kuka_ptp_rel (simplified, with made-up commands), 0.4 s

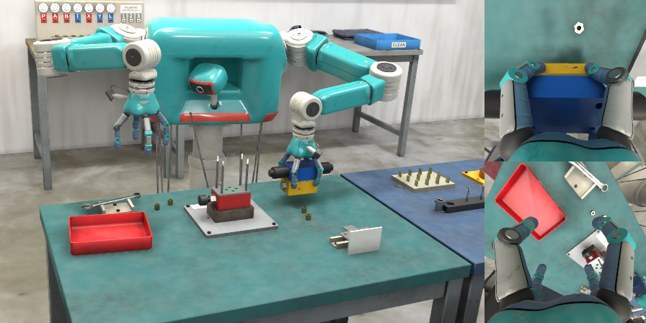R joints 77 56 -59 93 -89 100 132, 496 -252 220, -1 -1 -100, -18 98 0, 103, tips 0 -58 123, 58 0 123, 0 58 123, -58 0 123. L joints 67 53 -74 115 -103 83 40, 390 196 67, -1 1 -100, 82 -57 -1, 76, tips 0 45 123, 45 0 123, 0 -44 123, -44 0 123. Torso joints 471. Base. Camera 1971 -357 707, -92 22 -34, 22 97 5

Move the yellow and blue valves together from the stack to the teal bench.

R: GRIP(103.4)
L: PTP_REL {A1 -2.50, A2 -1.48, A3 -1.75, A4 -2.06, A5 -3.36, A6 -2.16, A7 -0.64}
L: GRIP(61.1)
